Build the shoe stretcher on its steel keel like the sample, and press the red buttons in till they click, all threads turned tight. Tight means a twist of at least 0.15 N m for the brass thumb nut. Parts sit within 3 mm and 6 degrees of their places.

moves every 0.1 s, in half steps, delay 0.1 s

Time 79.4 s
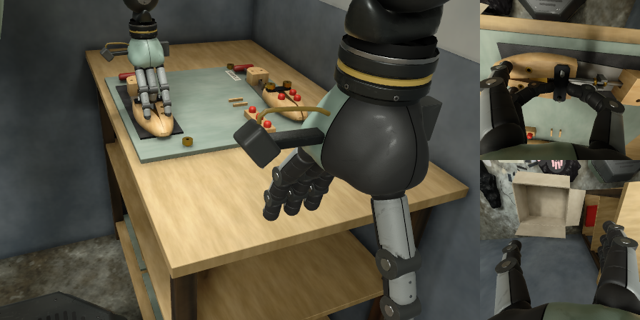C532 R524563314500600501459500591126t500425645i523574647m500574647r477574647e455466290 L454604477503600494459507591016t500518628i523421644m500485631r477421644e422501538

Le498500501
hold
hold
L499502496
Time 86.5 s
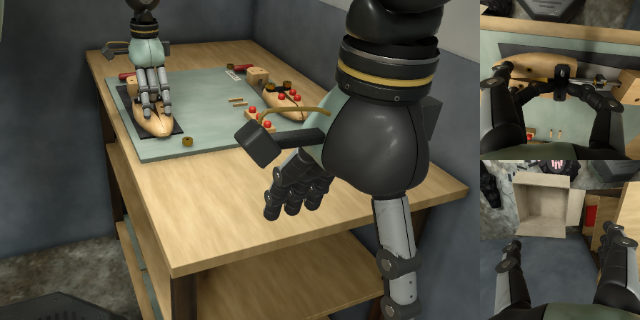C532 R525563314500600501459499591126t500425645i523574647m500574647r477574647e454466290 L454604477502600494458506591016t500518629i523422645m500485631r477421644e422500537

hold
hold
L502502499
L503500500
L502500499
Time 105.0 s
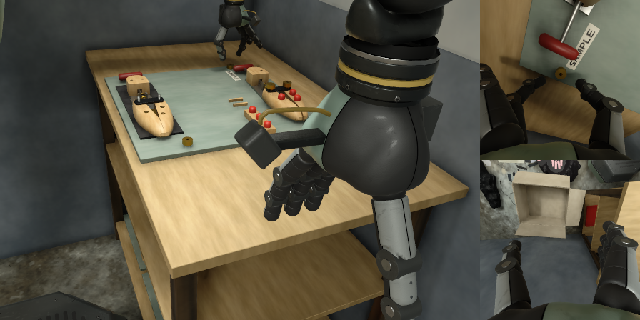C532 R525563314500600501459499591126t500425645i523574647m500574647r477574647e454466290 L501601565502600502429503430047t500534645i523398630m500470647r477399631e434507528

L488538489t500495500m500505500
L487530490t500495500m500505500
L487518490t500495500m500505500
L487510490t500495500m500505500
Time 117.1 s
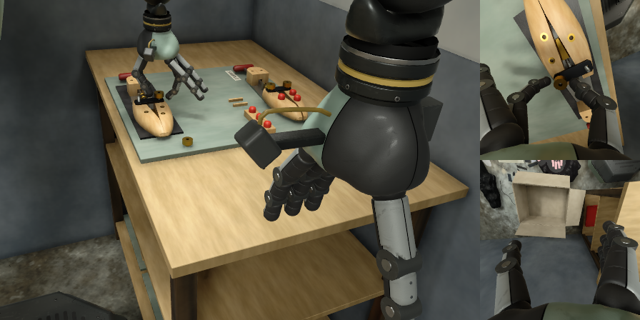C532 R525563314500600501459499591126t500425645i523574647m500574647r477574647e455466290 L459599480498600499400498503029t500525645i523398629m500478647r477398629e426499534

hold
hold
L499500496500506500500t500496500m500504500
L497500497500512500500t500495500m500505500
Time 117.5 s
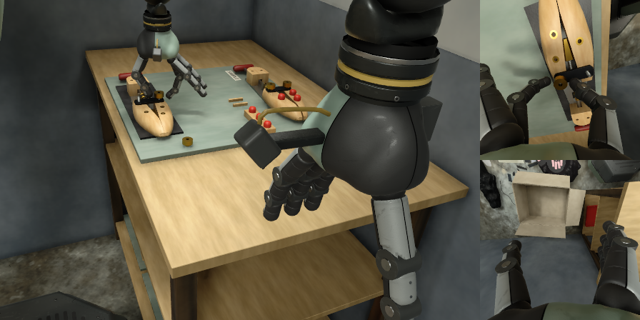C532 R525563314500600501459499591126t500425645i523574647m500574647r477574647e455466290 L459599480498600499400498493029t500525645i523398629m500478647r477398629e426499535

L497500497501514502500t500495500m500505500
L499500496501514502500t500495500m500505500
L499500496500520500500t500495500m500505500
L499500496500528500500t500499499m500502499
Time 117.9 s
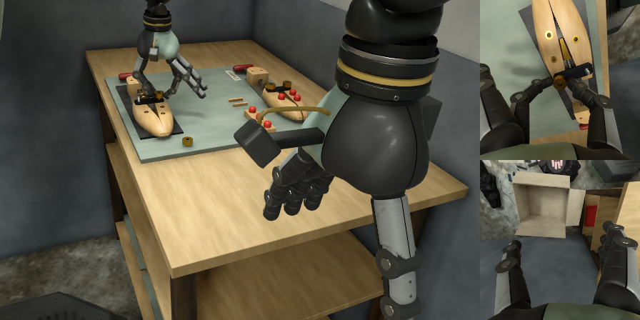C532 R524563314500600501459499591126t500425645i523574647m500574647r477574647e455466290 L459599480498600500400498502020t500520645i523398629m500482647r477398629e426499534

L499500496500546500500t500494498i500502502m500508497r500502502
L499502496500568500500t500490495i500506505m500516493r500506505
L499500496500590500500t500487495m500519492r500506505e499490498
L498500494500608500500i500506505r500506505
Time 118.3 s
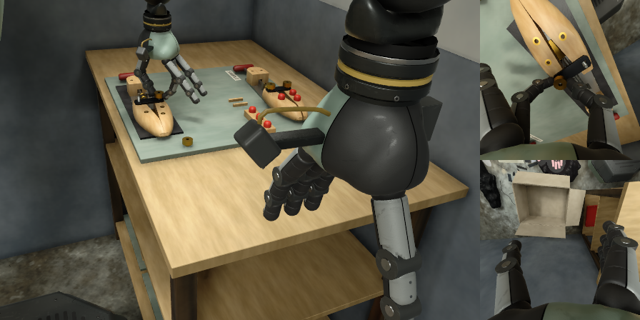C532 R525563314500600501459499591126t500425645i523574647m500574647r477574647e455466290 L459599480498600500407498536017t500519645i523400631m500484646r477400631e427498534

L498500494500614500500t500487495i500506505r500506505
L499500496500616500500i500507505r500507505e496486501
L499500496500618500500i500506504r500507505
L498498494501618502500i500504503r500506504
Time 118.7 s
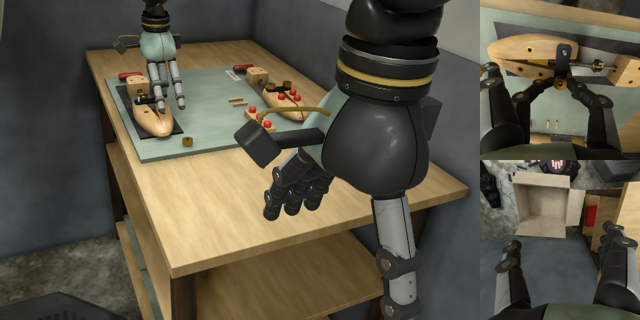C532 R524563314500600501459500591126t500425645i523574647m500574647r477574647e455466290 L459600479499600501465499594016t500518645i523407637m500485646r477407637e428494532

L498500494501618502500i500505503r500506503e494490505
L498500494500618500500
L496498495500616500500i500501501r500504502e491488502
L496500495500616503500i500502501r500505503
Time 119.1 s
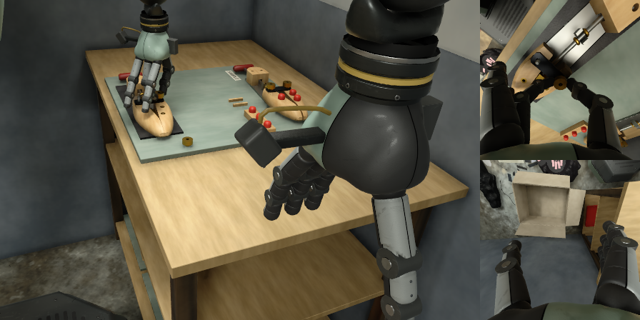C532 R525563314500600501459500591126t500425645i523574647m500574647r477574647e455466290 L459599480501600501550498586016t500518645i523414642m500485646r477415642e428491531

L498500494500620503500
L496498495500620500500i500501500e491488502
L496500495500616500500i500501500r500501500
L496500495500616500500i500502501
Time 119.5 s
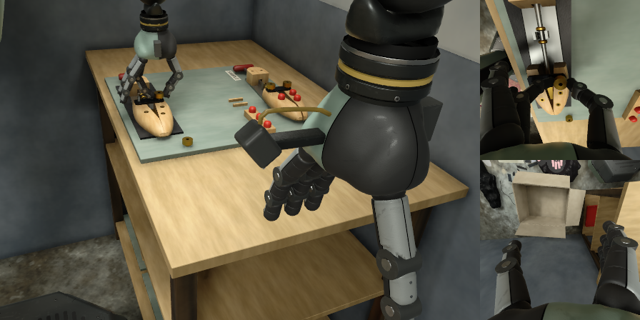C532 R525563314500600501459499591126t500425645i523574647m500574647r477574647e454466290 L459599480502600500599498516016t500518645i523416643m500485646r477420645e427487531

L496498495500618503500i500504502e486512517
L497500497500618503500r500502501
L497500497500618500500
L497498497500618500500
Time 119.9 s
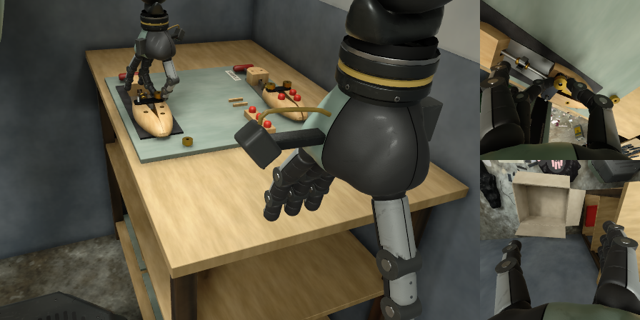C532 R525563314500600501459499591126t500425645i523574647m500574647r477574647e454466290 L459600480501600499576498435016t500518645i523419644m500485646r477420644e427487531

L497500497501618502500i500502501e492512512
L497500497501618502500
L497500497498618501500
L497500497500618503500
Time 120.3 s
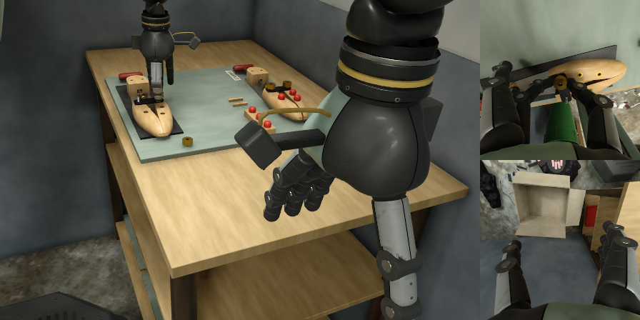C532 R525563314500600501459499591126t500425645i523574647m500574647r477574647e454466290 L459599480500600498498498400016t500518645i523420645m500485646r477422645e427486531

L497498497501618502500e504484492
L497498497500608500500
L499500498500570500500
hold
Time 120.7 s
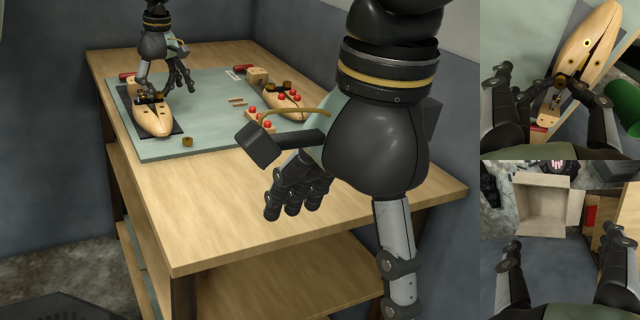C532 R525563314500600501459499591126t500425645i523574647m500574647r477574647e454466290 L459599479499600499423498436016t500518645i523421645m500485646r477422645e429483528

hold
hold
L499498498500494500500t500490497m500514495
L499498498500484500500t500497499m500505499
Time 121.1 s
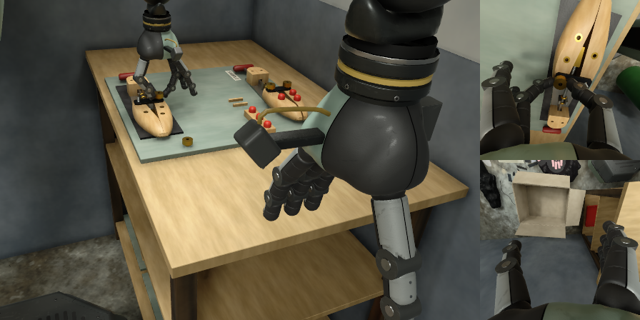C532 R525563314500600501459499591126t500425645i523574647m500574647r477574647e454466290 L459599479499600498416498446016t500518645i523421645m500485646r477422645e429482528

L499498498500460500500t500501500m500499500
L497496500503434500500
L497496497502410499500e489514515
L499498496500396500500t500500499m500499499
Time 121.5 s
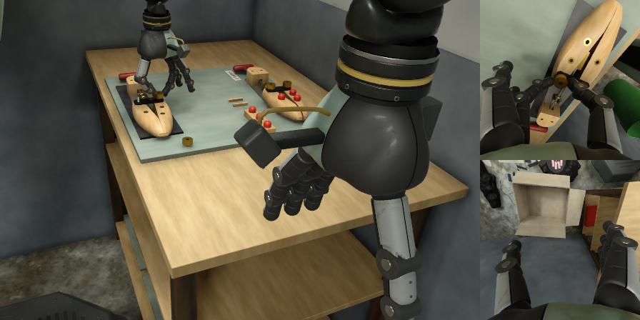C532 R524563314500600501459500591126t500425645i523574647m500574647r477574647e454466290 L459599480499600499435498424020t500520645i523421645m500483647r477422645e428484529

L499500496500390500500t500502499m500497499
L497502497500388500500t500504499m500496500
L497502497502390499500e490518513
L498502494502390499500t500502500
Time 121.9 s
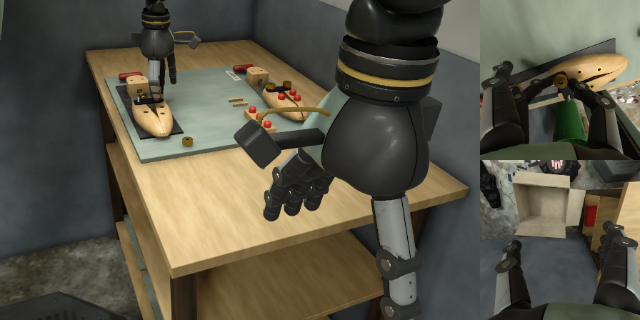C532 R525563314500600501459499591126t500425645i523574647m500574647r477574647e455466290 L459599480500600498510498401024t500522644i523421645m500481646r477422645e426487532

L498500494502388499500i500489494m500498500r500489494
L498500494500386500500i500484490r500483490
L498500494500388500500i500483489r500482488e490520513
L499500496502390499500i500488491r500487491
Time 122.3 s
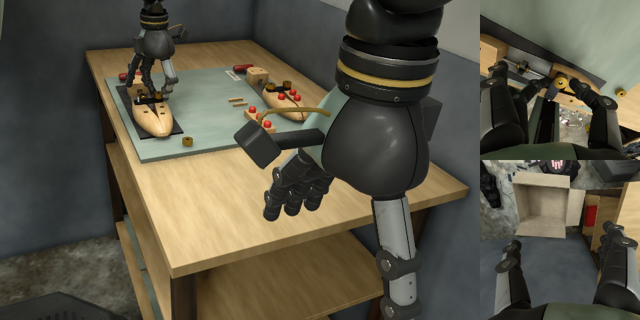C532 R524563314500600501459499591126t500425645i523574647m500574647r477574647e455466290 L459599480501600499581498441029t500524644i523412640m500478646r477413641e426491533

L499500496502390499500i500492493r500491493
L498502494502388499500i500495496e495518510
L499500496502388499500i500496497r500497497
L500500494500388500500
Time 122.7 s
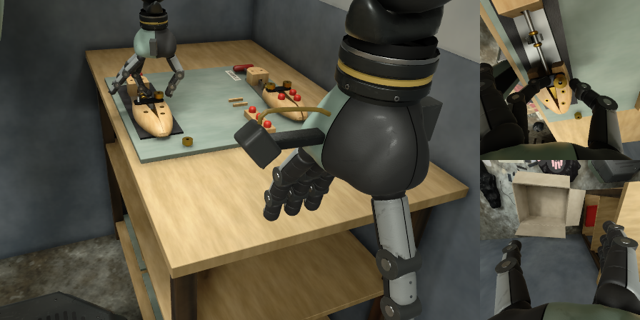C532 R525563314500600501459499591126t500425645i523574647m500574647r477574647e455466290 L459599480502600500598498520029t500524644i523399631m500478646r477400631e426493533

L500500494499388498500e494518505
L499502496500388500500
L499500496500388500500
L499500496502390499500e494520508
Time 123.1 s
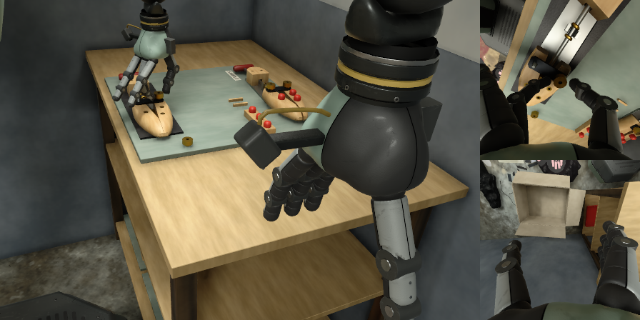C532 R524563314500600501459499591126t500425645i523574647m500574647r477574647e454466290 L459599479501600501550499586029t500524644i523397629m500478646r477398629e426496534

L499500496502386499500e497494503
L499502496500388500500e499490498
L502500496500390500500
L500500497500388500500
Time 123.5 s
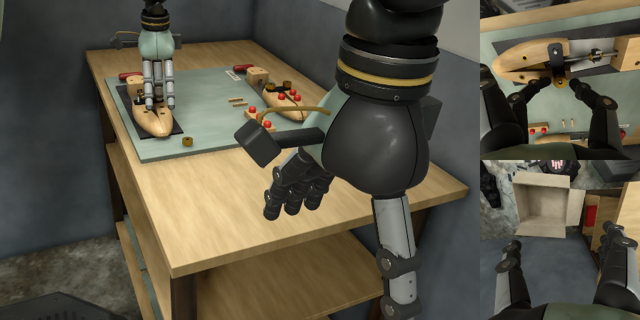C532 R525563314500600501459499591126t500425645i523574647m500574647r477574647e455466290 L459599479499600501470498595029t500524644i523397629m500478646r477398629e427496533

L499502498502390499500e489514512
L497504497502390499500e492494506
L499504496502388499500
L499502496500396500500e486512514
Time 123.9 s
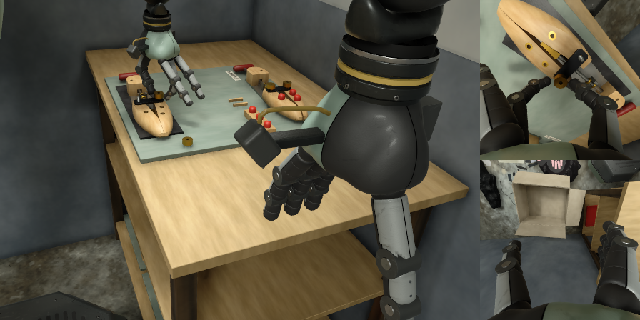C532 R524563314500600501459500591126t500425645i523574647m500574647r477574647e455466290 L459599480498600501409498541029t500524644i523397629m500478646r477398629e427497533

L497500497500436500500
L497500497500476500500
hold
hold
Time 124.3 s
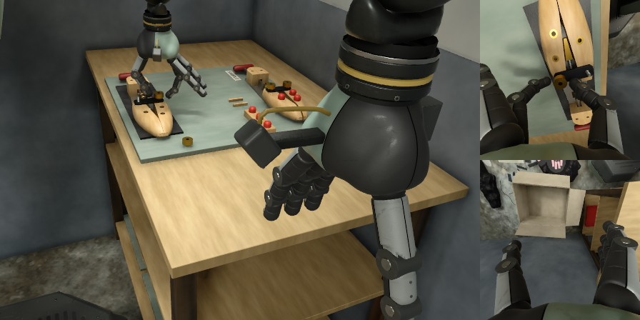C532 R525563314500600501459499591126t500425645i523574647m500574647r477574647e455466290 L459599480498600500400498492029t500524644i523397629m500478646r477398629e426498534

L499500496500506500500m500501500
L499500496500512500500t500496500m500504500
L499502496502514499500
L499502496502516499500m500504500
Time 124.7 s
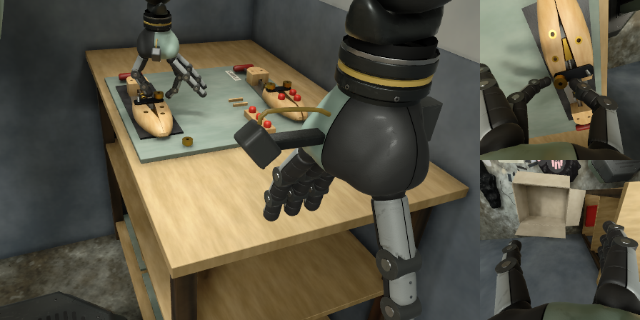C532 R525563314500600501459499591126t500425645i523574647m500574647r477574647e455466290 L459599480498600499400498496027t500524644i523397629m500479646r477398629e426498534

L499500496500520500500t500496500m500504500
L497500497500528500500m500504500
L497500497500546500500t500501500m500504500
L499500496500568500500t500500501m500501500e497492500
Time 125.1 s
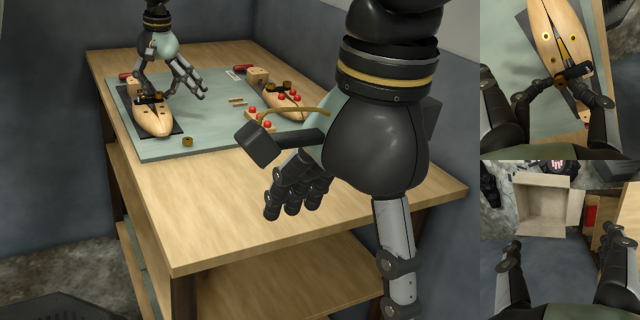C532 R525563314500600501459499591126t500425645i523574647m500574647r477574647e455466290 L459599480498600500401498512019t500520645i523397629m500483646r477398629e427497534

L499500496501592502500t500495499i500501501m500508497r500502502
L498500494501608502500t500489497i500505504m500515494r500504504
L496502493498614501500t500487495i500508506m500519492r500506505e496488501
L496500495498616501500i500506505r500506505e496484498
